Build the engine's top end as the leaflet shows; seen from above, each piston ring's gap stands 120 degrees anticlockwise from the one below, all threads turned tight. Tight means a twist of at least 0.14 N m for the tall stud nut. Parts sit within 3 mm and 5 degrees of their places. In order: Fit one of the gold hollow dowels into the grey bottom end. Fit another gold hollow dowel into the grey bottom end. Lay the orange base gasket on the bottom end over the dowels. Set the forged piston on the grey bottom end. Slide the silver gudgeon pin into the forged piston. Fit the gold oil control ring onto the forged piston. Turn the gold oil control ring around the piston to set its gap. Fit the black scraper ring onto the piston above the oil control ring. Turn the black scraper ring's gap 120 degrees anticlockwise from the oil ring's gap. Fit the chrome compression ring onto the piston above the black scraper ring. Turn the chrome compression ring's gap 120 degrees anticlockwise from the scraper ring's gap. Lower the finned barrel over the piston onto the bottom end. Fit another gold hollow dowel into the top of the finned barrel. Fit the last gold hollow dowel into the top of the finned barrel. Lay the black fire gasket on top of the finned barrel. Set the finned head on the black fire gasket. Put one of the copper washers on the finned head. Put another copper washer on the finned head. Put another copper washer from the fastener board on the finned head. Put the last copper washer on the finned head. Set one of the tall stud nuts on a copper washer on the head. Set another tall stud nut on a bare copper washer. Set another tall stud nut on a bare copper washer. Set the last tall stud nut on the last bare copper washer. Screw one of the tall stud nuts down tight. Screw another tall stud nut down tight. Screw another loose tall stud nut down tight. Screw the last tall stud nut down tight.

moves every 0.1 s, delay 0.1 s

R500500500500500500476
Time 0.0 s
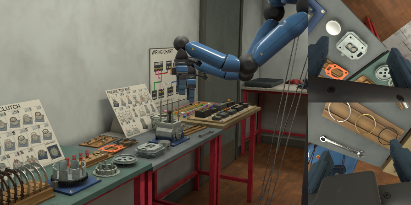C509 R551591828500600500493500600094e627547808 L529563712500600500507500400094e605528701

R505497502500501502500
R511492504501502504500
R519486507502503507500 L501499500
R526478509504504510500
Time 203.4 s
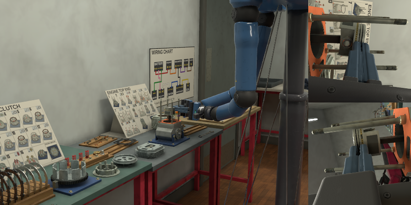C509 R524594782432489428491599493004e626561794 L526593773407495537509401510001e599563681

hold
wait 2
R499502499501500499495
R499501499
R500501500
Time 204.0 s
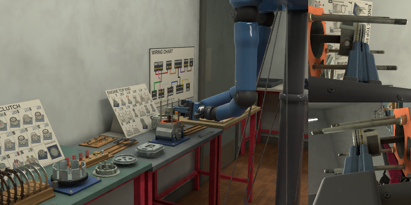C509 R524594781432489428492599493004e626561794 L526593773407495537509401510001e599563681

hold
hold
hold
hold
R500502501500499500500 L499502499
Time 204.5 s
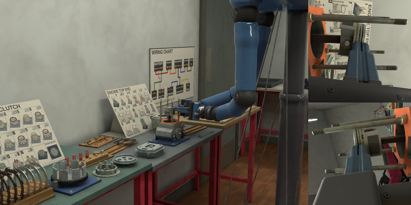C509 R524594781432489428492599493001e626561794 L526593773407495537509401510001e599563681

R500502502500498501500 L500502499500501499500
R500502502500498501500 L500502498500502499500
R499502503500499500500 L501501498499502500500
R499502503500499500500 L501501498499502500500
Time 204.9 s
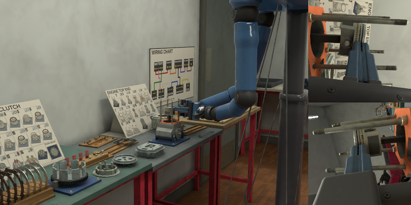C509 R524594782434488426491599492001e625561795 L526593773408495539509401510001e599563680

R499502504500499500500 L501501498
R499502504500499500500 L501501497500501500500
R499503504 L501501497500501500500
R499503504501500501500
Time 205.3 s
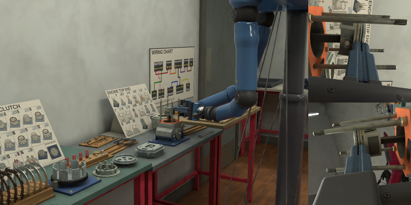C509 R524594782436487424491599490001e622560796 L526593773409495541510401510001e599562679

R499503504501500501500 L501501497500501500500
R499504504501500500500
R499504504501500500500 L501502497
L501502497500500500500
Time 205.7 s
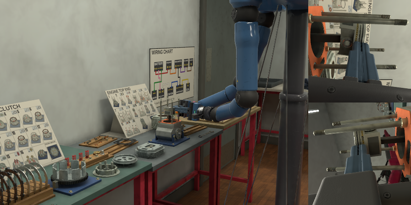C509 R524594782438485423489599490001e620559798 L526593773410495543510401510001e600562678

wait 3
R499504503
L500502497
L500503497
hold
R499505503 L500503498
